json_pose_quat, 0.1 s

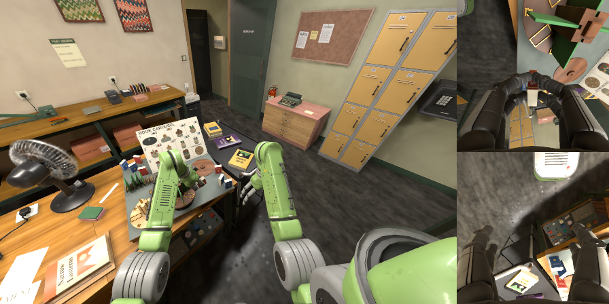R 468 -248 211, 0 0 -100, 0 100 0, 126, tips 18 -74 147, 18 74 147, -18 74 147, -18 -74 147. L 611 15 210, 32 -26 -91, 89 42 19, 0, tips 19 5 146, 18 -8 147, -18 -15 146, -18 15 146. Base. Head -14 40. Camera 116 -21 802, 74 -18 -64, -24 -97 0
{"right": {"position": [0.468, -0.248, 0.211], "rotation": [0.001, 0.000, -1.000, -0.001], "gripper": 0.126, "thumb": [0.018, -0.074, 0.147], "index": [0.018, 0.074, 0.147], "middle": [-0.018, 0.074, 0.147], "ring": [-0.018, -0.074, 0.147]}, "left": {"position": [0.611, 0.015, 0.210], "rotation": [0.211, 0.539, 0.816, -0.022], "gripper": 0.000, "thumb": [0.019, 0.005, 0.146], "index": [0.018, -0.008, 0.147], "middle": [-0.018, -0.015, 0.146], "ring": [-0.018, 0.015, 0.146]}, "base": [0.000, 0.000, 0.000], "head": [-0.238, 0.698]}

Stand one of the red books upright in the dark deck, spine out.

{"right": {"rotation": [0.001, 0.000, -1.000, 0.000]}, "left": {"position": [0.593, 0.056, 0.237], "rotation": [0.233, 0.434, 0.870, -0.017], "thumb": [0.019, 0.001, 0.145], "index": [0.018, -0.004, 0.145], "middle": [-0.018, -0.010, 0.145], "ring": [-0.018, 0.009, 0.145]}}
